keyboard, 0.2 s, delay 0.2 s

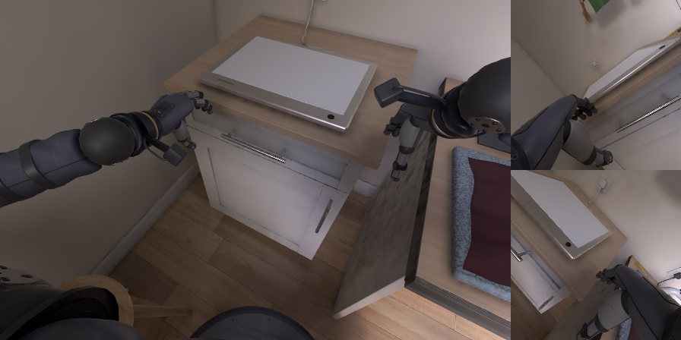R 263 342 312, 0 100 0, 26 0 97, 96, tips 15 -12 123, 21 106 124, 4 106 125, -13 107 122, -28 104 102. L -130 382 425, 23 86 45, -37 50 -78, 76, tips 15 -1 125, 21 -91 125, 4 -93 125, -12 -92 122, -28 -93 108. Base. Head 15 52. Camera 1190, 0 79 61, 100 0 0

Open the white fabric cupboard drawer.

L> d19 f17 s2 i6 e1 l3 x16 thumb 0 -2 0 index 0 3 0 middle 0 4 0 ring 0 3 0 little 0 4 0
